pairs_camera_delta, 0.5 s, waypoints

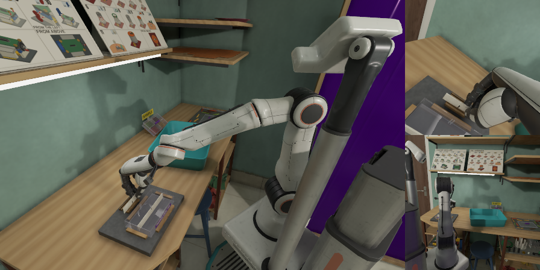R -263 228 756, -14 85 51, -93 -29 23, 0, tips 21 57 176, 34 75 178, 9 76 177, -14 58 83, -30 58 75. Base. Camera 652, 4 -87 -49

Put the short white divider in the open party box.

position x=+13 y=-13 z=-19 rotation rx=+0.2 ry=-13.1 rz=-7.8 thumb thumb_x=+3 thumb_y=+24 thumb_z=-9 index index_x=-3 index_y=-13 index_z=-5 middle middle_x=-1 middle_y=-10 middle_z=-5 ring ring_x=-1 ring_y=+2 ring_z=-3 little little_x=+0 little_y=+1 little_z=-2 | base forward=+0 left=+0 turn_left=+0.0
